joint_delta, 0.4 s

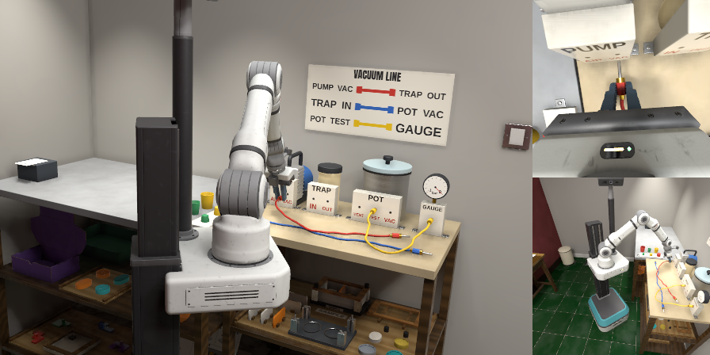R joints -70 45 92 -19 24 36, 313 619 61, 24 28 -93, 77 -64 1, 16. Torso joints 549. Base. Camera -163 -1274 636, 21 95 -25, 98 -20 4

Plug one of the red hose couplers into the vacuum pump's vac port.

R506521455520520477484 B500500500
